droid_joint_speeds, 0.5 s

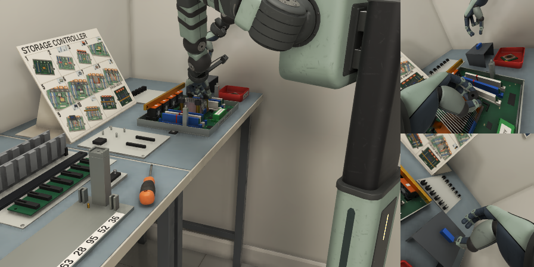R joints 118 14 1 68 -13 -16 -27, 673 -250 134, 1 0 -100, 94 35 1, 28, tips 12 19 104, 20 60 105, 5 59 105, -8 34 56. L joints 113 -3 27 99 -5 22 4, 507 -71 62, -11 -49 -87, -98 21 0, 14, tips 18 -21 105, 22 -51 105, 4 -45 103, -8 -35 48. Torso joints 795. Base. Camera -434 1052 481, 61 -71 -36, -75 -66 2

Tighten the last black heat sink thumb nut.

[0.00, 0.00, 0.00, -0.01, 0.00, 0.00, 0.00, 0.65, 0.000, 0.000, 0.000, 0.000, 0.000, 0.000, 0.000, 0.000, 0.000, 0.000, 0.000, 0.000, 0.00, 0.00, 0.00, 0.00, 0.00, 0.00, 0.00, 0.54, -0.008, 0.016, -0.001, -0.003, -0.029, -0.001, 0.001, -0.045, 0.003, 0.000, 0.003, 0.012, 0.000, 0.000, 0.000, 0.000]
